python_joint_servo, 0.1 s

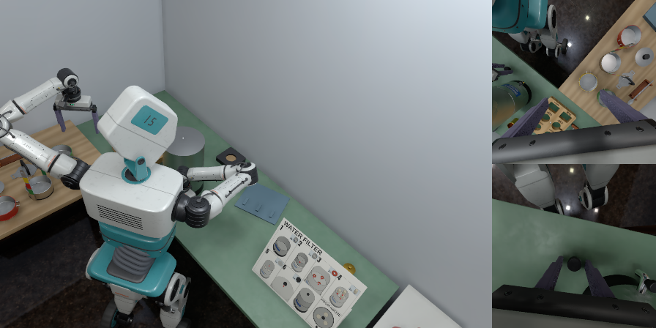R joints 82 24 -112 117 -108 71 -57, 323 -71 26, 0 0 -100, 45 89 0, 55. L joints 10 116 20 113 -54 104 -131, 301 386 406, 0 0 -100, -32 95 0, 128. Torso joints 350. Base. Camera -756 -521 1586, 69 11 -72, 28 -95 11
right.servo_j([1.438, 0.426, -1.960, 2.034, -1.893, 1.239, -0.990])
right.gripper.move(0.055)
left.servo_j([0.170, 2.027, 0.341, 1.973, -0.934, 1.822, -2.285])
left.gripper.move(0.128)
torso.move(0.350)
base.move(0.000, 0.000, 0.000)

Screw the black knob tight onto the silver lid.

right.gripper.move(0.026)
